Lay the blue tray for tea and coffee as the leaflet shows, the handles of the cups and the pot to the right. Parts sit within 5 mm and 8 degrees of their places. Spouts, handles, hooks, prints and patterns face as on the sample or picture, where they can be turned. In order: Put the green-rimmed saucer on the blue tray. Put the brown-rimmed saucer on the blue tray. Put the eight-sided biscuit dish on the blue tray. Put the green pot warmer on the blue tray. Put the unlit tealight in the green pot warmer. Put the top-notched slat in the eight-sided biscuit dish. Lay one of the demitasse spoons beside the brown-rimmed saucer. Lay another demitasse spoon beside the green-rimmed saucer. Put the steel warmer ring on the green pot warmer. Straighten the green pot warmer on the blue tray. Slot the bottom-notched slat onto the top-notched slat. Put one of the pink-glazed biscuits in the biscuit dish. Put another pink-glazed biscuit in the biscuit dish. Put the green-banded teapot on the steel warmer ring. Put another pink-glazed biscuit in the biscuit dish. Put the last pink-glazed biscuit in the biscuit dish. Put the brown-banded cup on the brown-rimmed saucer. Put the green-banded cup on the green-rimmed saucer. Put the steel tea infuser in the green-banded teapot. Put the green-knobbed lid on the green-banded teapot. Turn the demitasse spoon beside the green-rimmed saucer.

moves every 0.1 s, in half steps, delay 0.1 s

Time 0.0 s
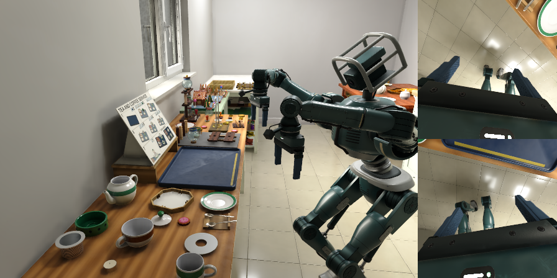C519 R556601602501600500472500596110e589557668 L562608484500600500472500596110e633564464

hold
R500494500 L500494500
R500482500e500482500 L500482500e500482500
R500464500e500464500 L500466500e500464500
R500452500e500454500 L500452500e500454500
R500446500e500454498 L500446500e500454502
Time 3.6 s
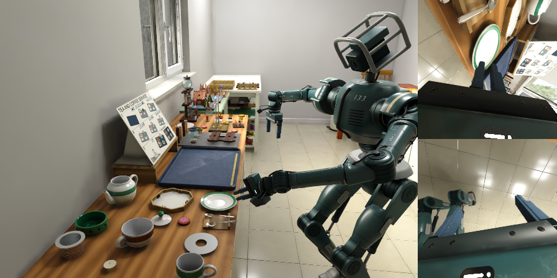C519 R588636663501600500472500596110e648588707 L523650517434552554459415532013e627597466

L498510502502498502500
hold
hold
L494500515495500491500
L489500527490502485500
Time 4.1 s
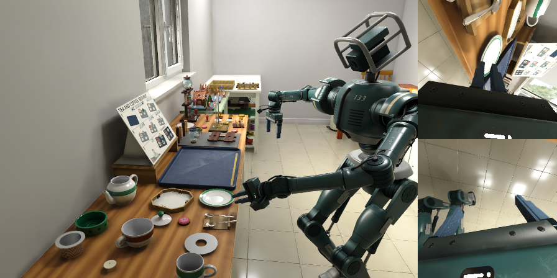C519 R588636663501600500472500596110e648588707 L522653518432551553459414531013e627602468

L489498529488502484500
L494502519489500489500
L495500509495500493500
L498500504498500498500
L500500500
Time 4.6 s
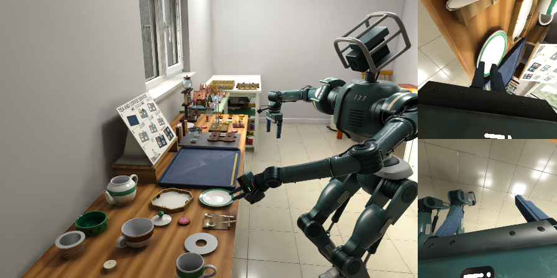C519 R588636663501600500472500596110e648588707 L519653523439562549451421538013e619593473

hold
L500504500
L500520504
L499538510
L499540512
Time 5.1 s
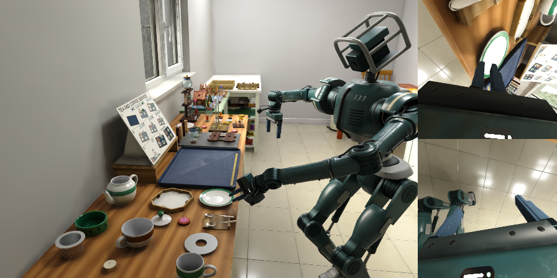C519 R588636663501600500472500596110e648588707 L520656524439562549451421538013e619594473

L497532510
L493520509
L489510511
L489506509
L491502507
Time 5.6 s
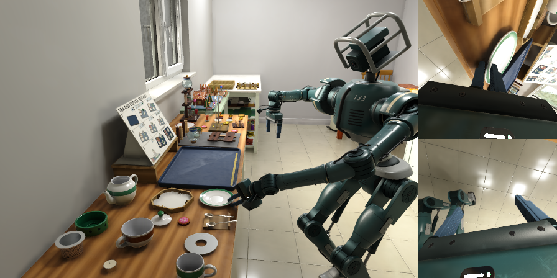C519 R588636663501600500472500596110e648588707 L518662527438562549451421538013e618600478

hold
hold
L498502502
hold
L498502502500500500487
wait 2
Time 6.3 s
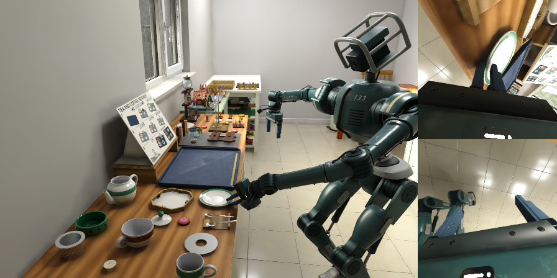C519 R588636663501600500472500596110e648588707 L517662527439562549451421538009e617600480

hold
hold
hold
L502482500
L502458498
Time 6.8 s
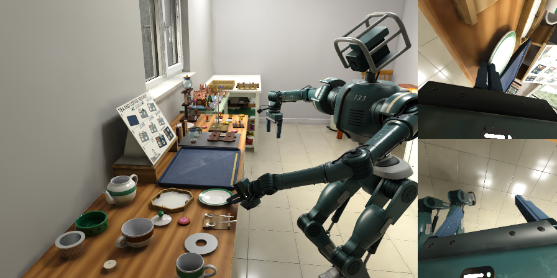C519 R588636663501600500472500596110e648588707 L517662528438561550452420537005e617601480

L500440498
L500432498
L502426500
L508420499
L525424497e512430469
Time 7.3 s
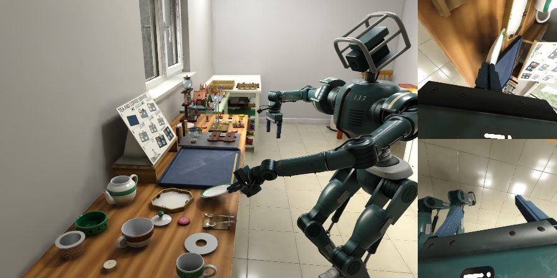C519 R588636663501600500472500596110e648588707 L517646527439562549451422538003e617588475

L545432491e525424459
L570444488e542426450
L588454486
L598462485
L604470486e565438457
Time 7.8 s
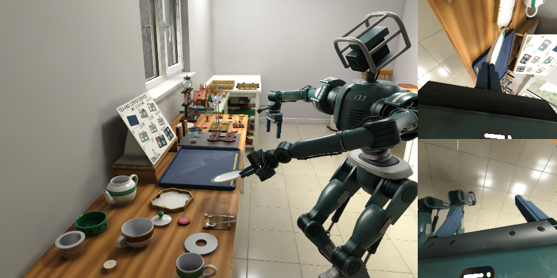C519 R588636663501600500472500596110e648587707 L531630525438562549451422538003e625567463

L604472488e578474449
L604472488e591514440
L600470485
L596470485
L584472488
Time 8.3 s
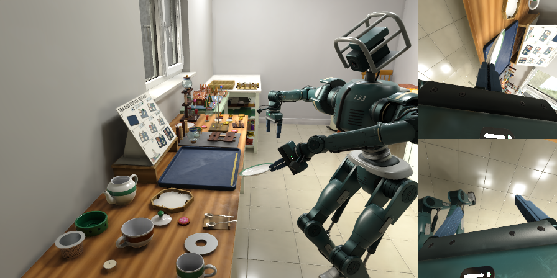C519 R588636663501600500472500596110e648587707 L559622521438562548451422538003e647561450

L566476489
L537486494
hold
hold
hold
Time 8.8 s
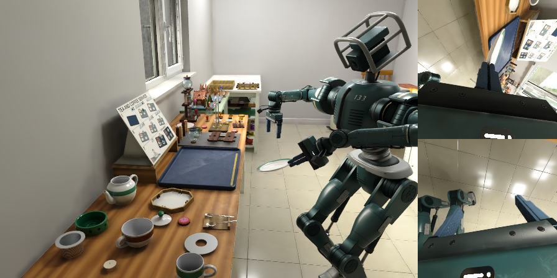C519 R588636663501600500472500596110e648587707 L574617519438562549451422538003e662563445

L500500498500498502500
B505499497
B514496491
L496500502 B524493484
B533491478
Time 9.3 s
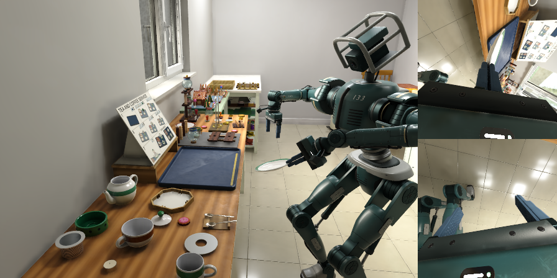C519 R587636664500600500473500596110e647587707 L571617520438562549452421538003e658563445

B541489473
B549486469
B555484464
B560482461
B563481459
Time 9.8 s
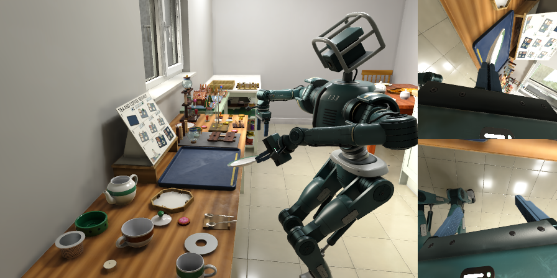C519 R572636673501600500483500599110e637587709 L541617532444562555456421543003e619563448

B565480457
B565480457
B564481458
B562482459
B558483461
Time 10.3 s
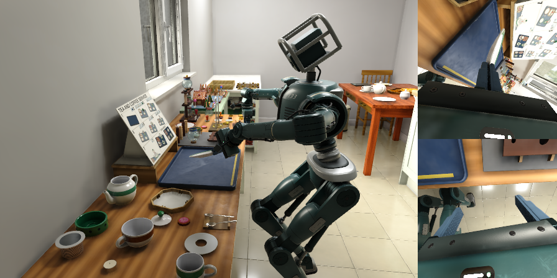C519 R552636690501600500499500600110e622587716 L498617556453562563463422550003e563563460

B553484465
B546487470
B538489475
B530492480
B521494486
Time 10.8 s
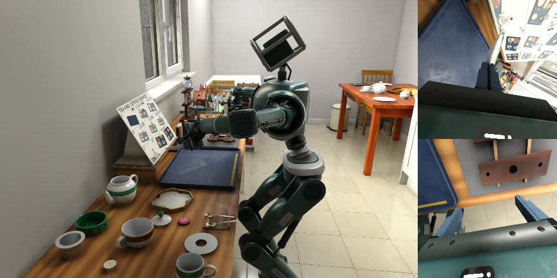C519 R538636705501600499512500599110e611587722 L468617579462562568470422554003e521563476

L502498498502500500500 B511497493
hold
hold
hold
hold
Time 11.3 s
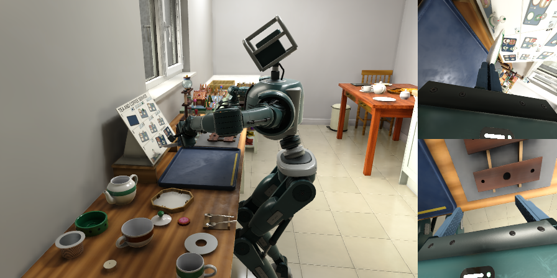C519 R536636709501600500514500599110e609587724 L463617584463562570471421554003e513563480

hold
hold
L531518528504512502500
L564538556506524503500
L579546567506530503500
L579544567506530503500
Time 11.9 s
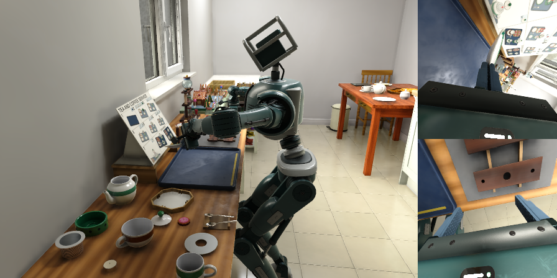C519 R536636709501600500514500599110e609587724 L469621590469560574477420555003e510565482

L579544567508528501500
L579544566508528501500
L579542564508530501500
L577542563508530501500e464550552
L577544563506528501500e463548558
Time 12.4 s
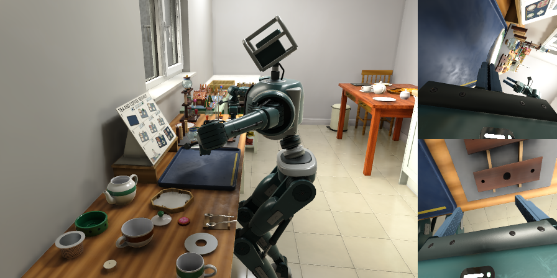C519 R536636709501600500514500599110e609587724 L490633608489555583493417555003e499579492

L575546561506528501500e469554561
L566548554506524501500
L553548544506520499500
L535542528504514498500e496544532
L518534514
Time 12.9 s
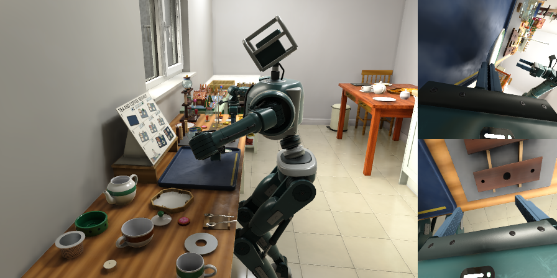C519 R536636709501600500514500599110e609587724 L508646624509551586506414550003e492593507

L507518505
hold
hold
hold
L500508498502502500500
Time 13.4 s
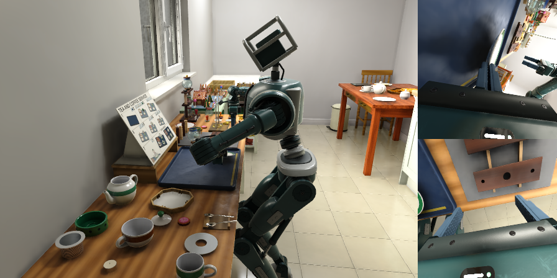C519 R536636709501600500514500599110e609587724 L511651625511550586507414550003e493599509

L500516498502502498500
L500522498
L500524498
L502522498
L500522500
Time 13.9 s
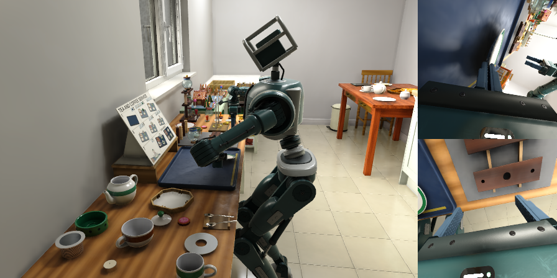C519 R536636709501600500514500599110e609587724 L511655625513549586507413548003e493600509

L498522500
L498520500
hold
hold
hold
